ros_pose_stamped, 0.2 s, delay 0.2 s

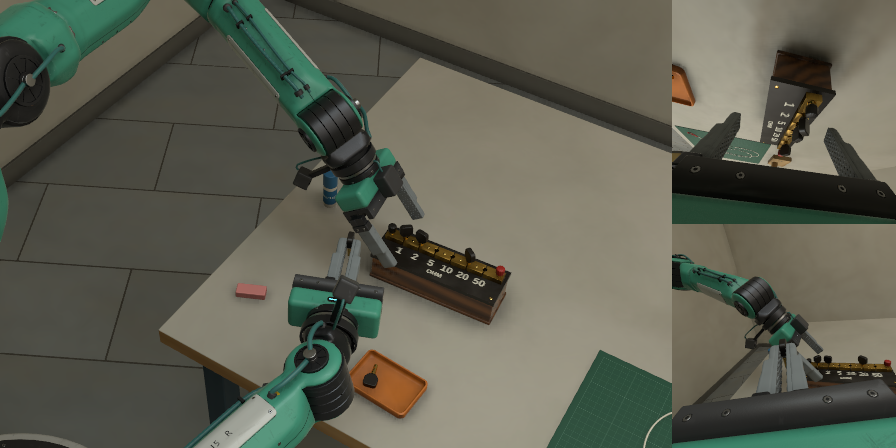R 522 330 1010, -22 98 -1, 98 22 -1, 7. L 544 496 888, 59 -3 -81, 4 100 -1, 100. Camera 816 -473 1942, -25 65 -72, 92 38 2
right_pose: {position: {x: 0.5223, y: 0.3299, z: 1.0103}, orientation: {x: -0.447, y: -0.554, z: -0.435, w: 0.552}}
right_gripper: {position: 0.0067}
left_pose: {position: {x: 0.5444, y: 0.4957, z: 0.8883}, orientation: {x: 0.018, y: 0.951, z: -0.011, w: 0.308}}
left_gripper: {position: 0.0999}

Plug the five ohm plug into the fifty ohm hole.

right_pose: {position: {x: 0.5191, y: 0.3316, z: 0.9846}, orientation: {x: -0.523, y: -0.484, z: -0.513, w: 0.479}}
right_gripper: {position: 0.0000}
left_pose: {position: {x: 0.5359, y: 0.4559, z: 0.9361}, orientation: {x: -0.112, y: 0.960, z: 0.008, w: 0.257}}
